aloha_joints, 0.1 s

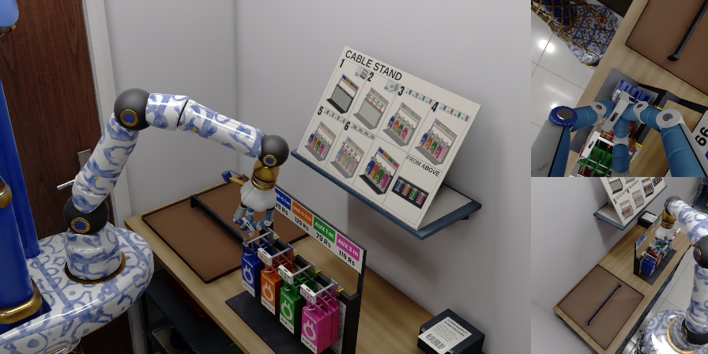R joints 41 22 -5 89 10 84 -48, 377 -265 297, -7 28 -96, 100 0 -7, 7, tips 0 -16 146, 7 6 144, -7 6 143. Torso joints 557. Base. Camera -404 -1342 1290, 51 67 -54, 79 -61 0
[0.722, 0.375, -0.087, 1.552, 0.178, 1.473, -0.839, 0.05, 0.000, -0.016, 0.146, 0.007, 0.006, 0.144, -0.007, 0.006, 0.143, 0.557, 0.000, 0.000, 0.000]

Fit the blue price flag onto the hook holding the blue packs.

[0.718, 0.388, -0.085, 1.590, 0.177, 1.432, -0.848, 0.00, 0.000, -0.008, 0.142, 0.003, 0.002, 0.141, -0.003, 0.002, 0.141, 0.557, 0.000, 0.000, 0.000]
